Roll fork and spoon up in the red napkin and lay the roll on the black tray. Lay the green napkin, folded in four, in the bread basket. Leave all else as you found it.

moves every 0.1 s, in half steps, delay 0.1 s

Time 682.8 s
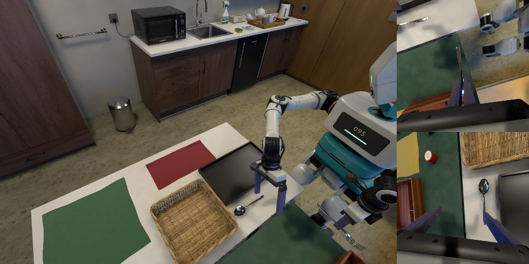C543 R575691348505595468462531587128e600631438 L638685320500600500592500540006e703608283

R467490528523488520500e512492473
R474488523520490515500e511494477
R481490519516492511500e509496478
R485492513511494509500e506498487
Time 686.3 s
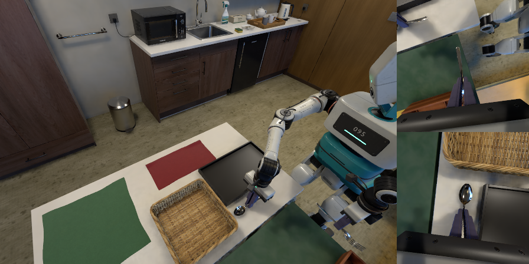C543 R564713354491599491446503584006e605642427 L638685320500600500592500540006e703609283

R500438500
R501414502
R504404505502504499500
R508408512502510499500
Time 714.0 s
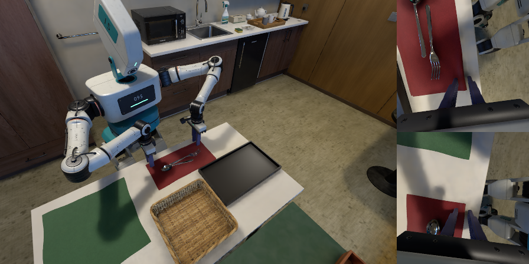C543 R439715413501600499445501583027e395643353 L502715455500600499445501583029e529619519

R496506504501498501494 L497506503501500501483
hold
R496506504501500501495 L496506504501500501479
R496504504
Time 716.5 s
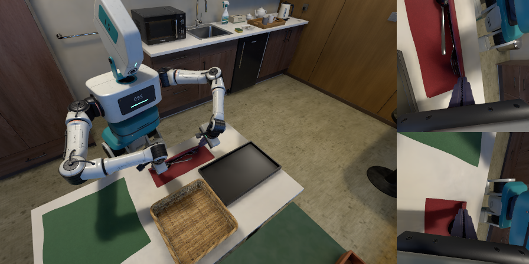C543 R448708401474588539451453574003e393647353 L510708443473588539451452573002e525623487

R513508476517500512500 L516508476517500512500
R512508480514500509500 L514508480514500509500
R509504489508500506500 L509504489508500503500
R503502497
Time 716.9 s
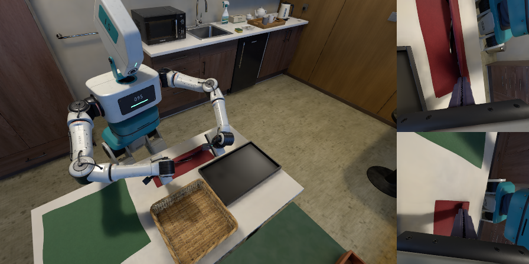C543 R451710396467579552456439566003e399651356 L513710437465579551456439566002e519632472

hold
hold
hold
R499500499500498500517 L501500501500500500518
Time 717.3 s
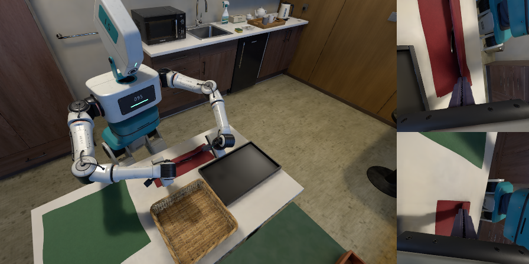C543 R451710396466579552456438566003e399651356 L513710437466579551456439566002e519632472

hold
R500500500499500501500
R500500500499502501500 L500500500500502500500
hold
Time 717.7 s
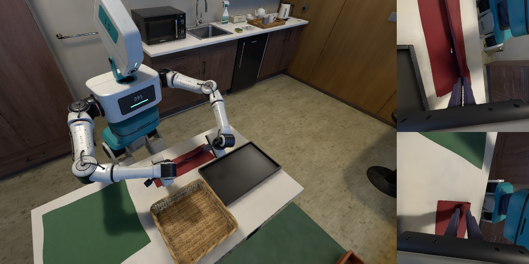C543 R451710396466579551457438566020e400650356 L514710438466579551456439566020e519632472

R501498499 L500500497
R506492494 L504492493
R510482487 L509484486
R516474476494500494500 L514476478494498497500
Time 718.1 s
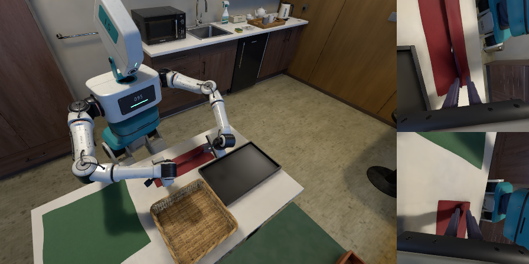C543 R452708395466579551457438566020e400650356 L514708437466579551457439566020e519632471

R519474471487500490503e504466496 L519472471486500491503
R519484473476500484500 L520482472476500484500
R514498478468500478505 L516498476468500478505
R513502479464500477500 L516504479465500476500
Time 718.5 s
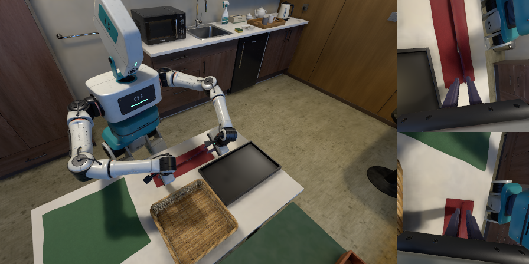C543 R456704389474588540451452573023e400644355 L518704431474588540451452573025e519627473

R516502479464500477500 L514502478465500476500
R516500479465500476500 L514500478464500477500
R513500479466500477503 L514498478464500477503e513468562
R510500482471500481500 L512498480471498481500e508476548
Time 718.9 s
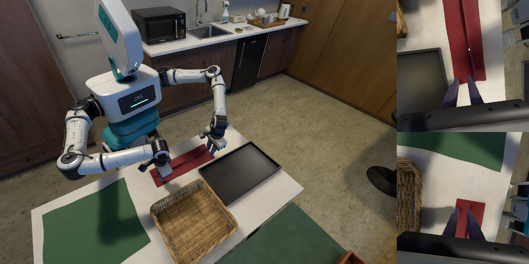C543 R459705384493599510445488583028e393638353 L522704425494599510445488583028e525617490

R509498486478500486500 L507500487479500487500e505486534
R507500493489500491500 L504500493489500494500
R501500499 L501500499496500499500
hold
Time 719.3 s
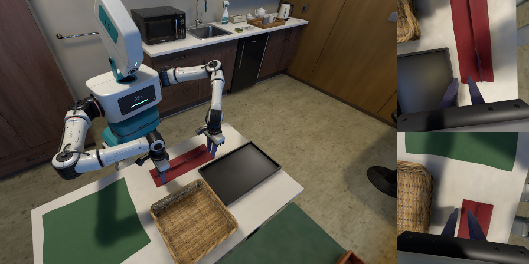C543 R461704382500600500445500583028e391636352 L523704423500600500445500583028e526615495

hold
R499514501503500503500 L501512499503500503500
R499528501504500504500 L501528499506500503500
R499540501506500503500 L503542497506500503500
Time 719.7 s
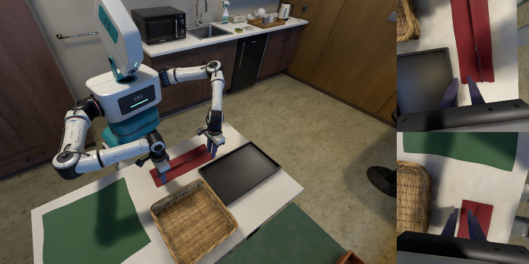C543 R460707382499600502445498583028e392638352 L523707423499600502445498583028e526617493

R497546503506500503500 L503546497506500503500
R499538501 L501538499
R501524501501500501495 L500524500500500500494
R499512504500500500500 L497510503
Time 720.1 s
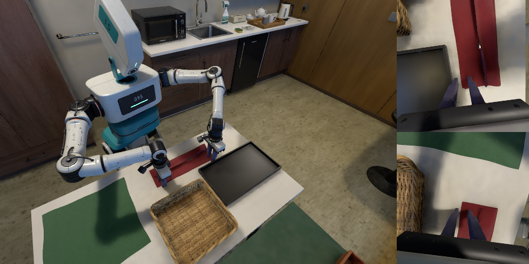C543 R460715382497600504445494583028e392642353 L524715423497600504445495583028e526621490

R496504504500500500489 L496504504500500500489
R496502504500500500500 L496504507
R494502506500500500493 L494504508501500501490
R496504507 L496504507
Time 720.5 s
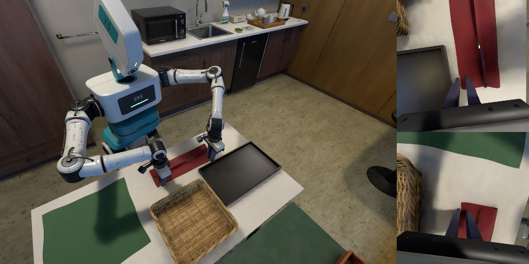C543 R460715383497600504445495583010e392642352 L523715423497600504445495583011e526621491

R497504503500500500497 L497504506500502500496
R494504506 L497504508500500500500
R494504506 L499506507500500500495
R496504507 L496506507
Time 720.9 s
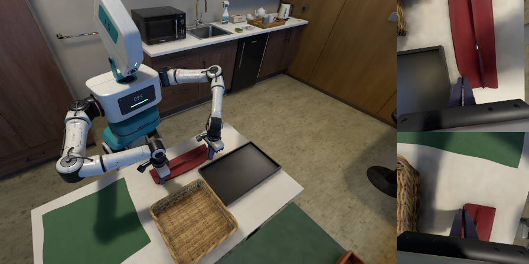C543 R459715384498600504445495583006e391642352 L522715424497600504445496583002e526621492

R497504506 L497506508
R496502504 L499504507
hold
R500500500 L500502503
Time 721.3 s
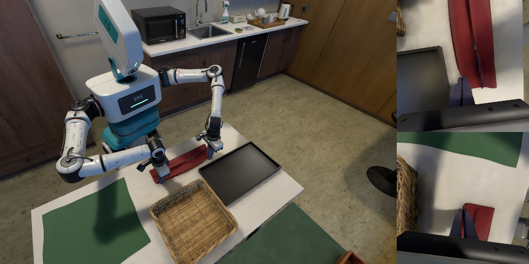C543 R458715385498600504445495583006e391642352 L522715425498600504445496584002e527621493

hold
R500498500 L500500503
R499496501 L500498503
R497486503499500499500 L499488504499498499500
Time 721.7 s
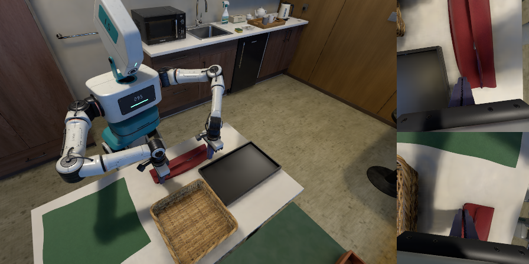C543 R458715385497600504445495583006e392642352 L521715426497600504445495584002e527621493

R496478504494500497500 L496478507497498497500
R494474508494500497500 L496472507494500497500
R496476507494500497500 L494474506494500497500
R497484503 L496486504
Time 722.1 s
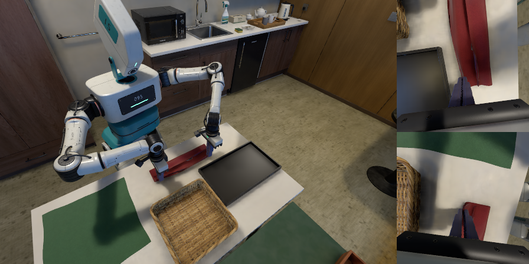C543 R457710387499600501445499583006e391640352 L521710427499600501445499583002e527618496

hold
L500500500500500500500
hold
hold
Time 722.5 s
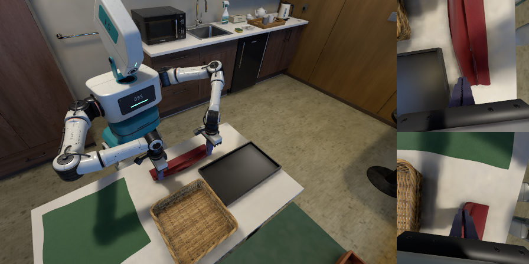C543 R457709387500600500445500583006e391639352 L520709427500600500445500583002e527617498

R496496507497500497500 L497496506497500497500e498488510
R493488513493500496500 L493488515493500496500
R487480518490500493500 L484480524489500494500
R484478524489500491500 L478480532487500493500
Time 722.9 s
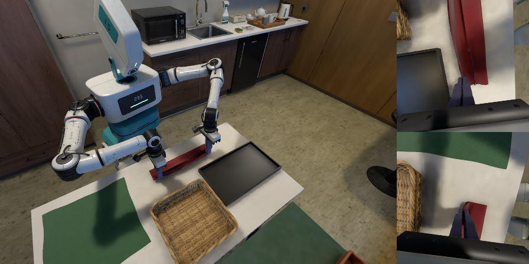C543 R456707389502600496445504583006e390638352 L519707429502600496445504583002e527615501

R481486529487500493500 L476486535489500491500
R480494531487500493500e513486504 L477494536490500493500
R480504531490500493500e510490504 L477504536492500494500
R480510531493500496500 L476510535492500494500
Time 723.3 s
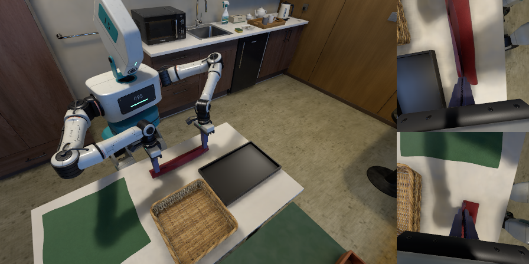C543 R451705396510599486446517582006e392634352 L513705438509599486445517582002e527613515

R481514529494500497500 L478514532493500496500e505524540
R484516524493500496500 L481514527493500496500e507522530
R484520521494500497500 L484520524494500497500
R486518520496500499500 L486518522497500497500
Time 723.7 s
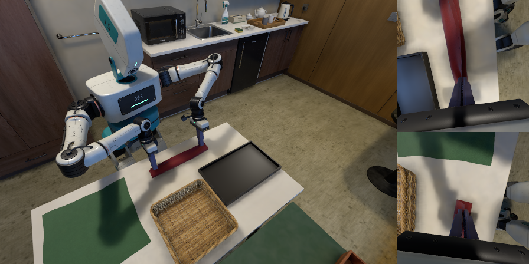C543 R448708401512598482446522581006e394635353 L509708444512597481446523581002e528616521

R488514520 L484514521499500499500
R488512520 L486512520e503518517
R488512517500500500500 L490514515e504524513
R491514511 L493514513e504518513
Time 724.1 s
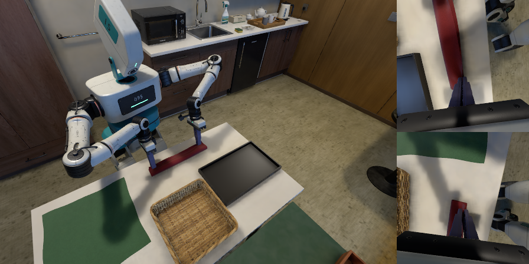C543 R445711405513597480446524581006e398637354 L506711448513597480446524581002e528620525

L496508507e503510509
hold
R499500501
hold
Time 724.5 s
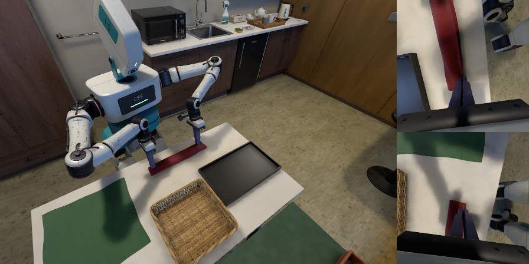C543 R444713406513597480446524581006e399638355 L505712450513597480446524581002e528622527

R500500500500500500514 L500500500500500500518
R500500500499498499500
hold
R500500500500500500500
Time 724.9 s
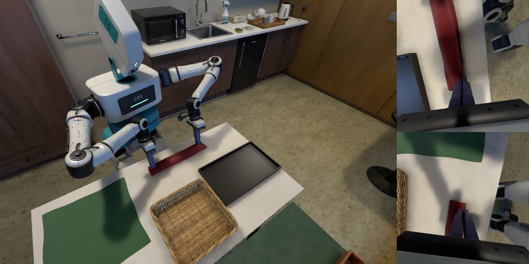C543 R444713406514597480446525580006e399638355 L505712450513597480446524581010e528622527

R501500499500502500500
hold
R500498500500500500504 L500500500500500500504
R500490503 L500490503
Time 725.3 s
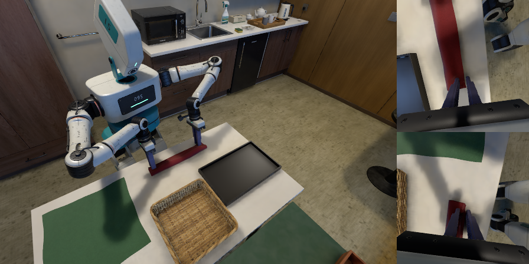C543 R444712406514597480446525581024e399638355 L505712450513597480446524581024e528622527

R499480504501500501519 L499480504500500500520
R501470501507500504500 L500470497506500503500
R507466496511500509527 L503466489513500507527
R514474489518500513500 L507474476518500513500
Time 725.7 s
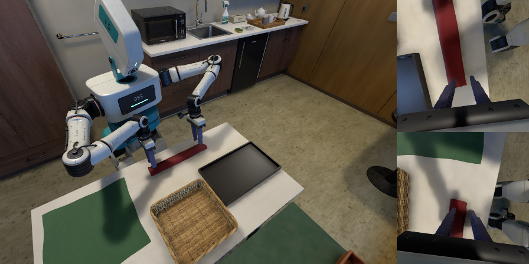C543 R445706407510598484446519582064e397635354 L505706449511598484446519582065e528619525

R520484486522500514520 L510484468522500514519
R520492486521500513500 L509490469521500513500
R514494489515500510500 L506494477515500510500
hold
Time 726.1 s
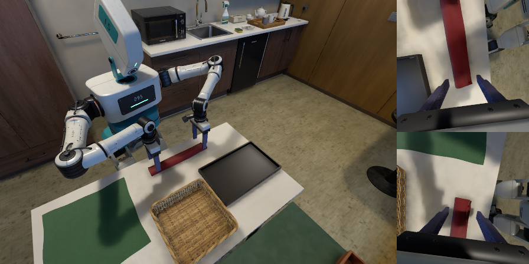C543 R449704404500600499445501583084e394636353 L507704443501600500445501583084e528617513

R501498499 L501498499
hold
R500500500500500500500
R500502500500500500495 L500502500500500500495
R501508501 L501510501
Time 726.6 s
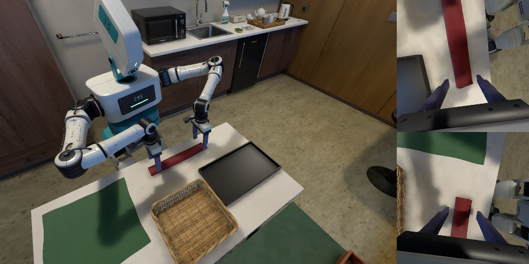C543 R449704404500600500445500583084e394636353 L507704443500600500445500583084e528617512

R501518501500500500489 L500518503500500500490e500502497
R501528501 L501528504e501504499
R501536501 L500534503
R501536501 L500536503
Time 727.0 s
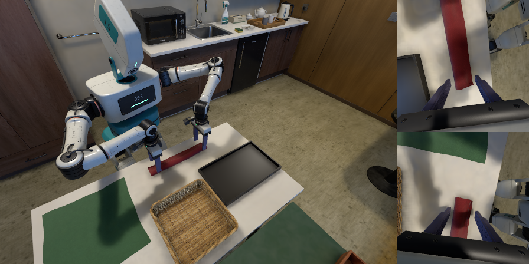C543 R449707404500600500445500583073e394638353 L508707443500600500445500583074e528617512

R501530501 L500532500
R501524501 L500524500
R500520500500500500486 L500518500500500500486
L501510499
